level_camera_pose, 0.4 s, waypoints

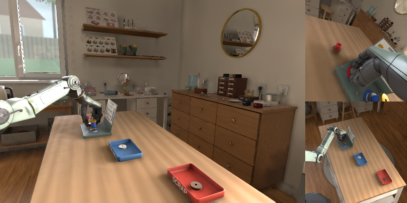R -340 308 989, 0 100 0, 58 0 81, 29, tips 20 32 148, 30 80 150, 8 80 149, -13 48 75. Base. Camera 345, 0 18 98, 100 -2 0
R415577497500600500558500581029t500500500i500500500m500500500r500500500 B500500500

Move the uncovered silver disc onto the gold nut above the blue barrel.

R415571497500600500558500581015t501508498i499497499m500497499r500501496
